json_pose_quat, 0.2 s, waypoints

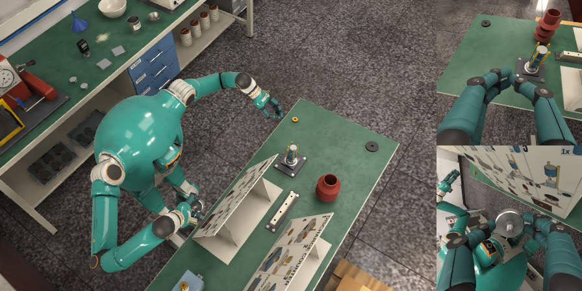R 411 -140 256, -8 71 -70, 24 -67 -70, 42, tips 0 -30 145, 12 28 146, -12 30 146. L 433 442 191, 74 9 -67, 10 -99 -3, 0, tips 0 6 145, 12 -4 146, -12 -4 146. Base. Camera 911 -538 1531, -38 43 -82, 82 57 -8
{"right": {"position": [0.411, -0.140, 0.256], "rotation": [0.386, -0.914, -0.127, -0.010], "gripper": 0.042, "thumb": [0.000, -0.030, 0.145], "index": [0.012, 0.028, 0.146], "middle": [-0.012, 0.030, 0.146]}, "left": {"position": [0.433, 0.442, 0.191], "rotation": [0.034, -0.913, -0.041, -0.405], "gripper": 0.000, "thumb": [0.000, 0.006, 0.145], "index": [0.012, -0.004, 0.146], "middle": [-0.012, -0.004, 0.146]}, "base": [0.000, 0.000, 0.000]}

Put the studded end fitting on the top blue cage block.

{"right": {"gripper": 0.027, "thumb": [0.000, -0.017, 0.142], "index": [0.012, 0.017, 0.144], "middle": [-0.012, 0.019, 0.144]}, "left": {"thumb": [0.000, 0.003, 0.144], "index": [0.012, -0.002, 0.146], "middle": [-0.012, -0.003, 0.146]}, "base": [-0.001, 0.004, -0.004]}
